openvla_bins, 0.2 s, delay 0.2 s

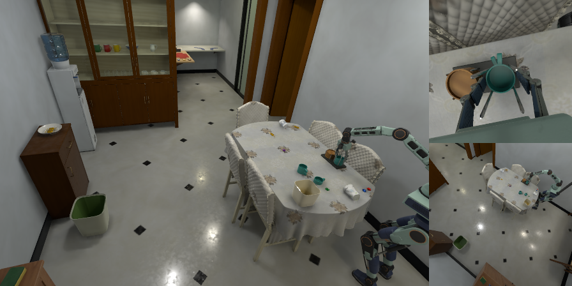R 1144 131 2059, 13 78 61, 37 53 -76, 82. Base. Camera 2031, 6 -83 -55

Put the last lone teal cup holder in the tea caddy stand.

129 94 104 128 128 128 151 128 128 128
